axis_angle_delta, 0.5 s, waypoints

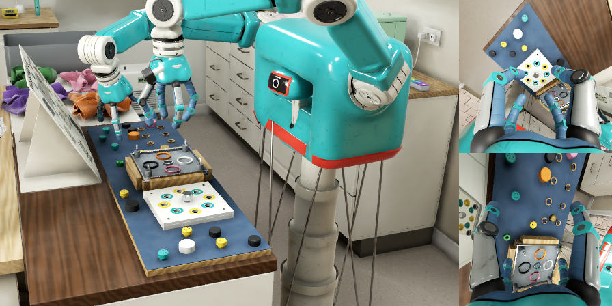R 501 -150 137, -36 -26 -90, -81 56 16, 126, tips 0 -73 123, 72 0 123, 0 72 123, -72 0 123. L 506 231 262, -1 0 -100, 100 5 -1, 59, tips 0 40 124, 32 0 124, 0 -32 124, -32 0 124. Base. Camera 847 1300 656, -37 -84 -39, -92 39 3

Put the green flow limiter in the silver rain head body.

right position: 0.0 0.0 0.1; rotation: -0.18 -0.40 -0.90 0.1; middle: 0.0 0.0 0.0
left position: 3.9 -6.0 -10.0; rotation: -0.02 0.02 1.00 21.1; gripper: 4.1; thumb: 0.0 -1.3 -0.1; index: -0.7 0.0 -0.1; middle: 0.0 0.7 -0.1; ring: 0.7 0.0 -0.1
base: 0.0 0.0 0.0
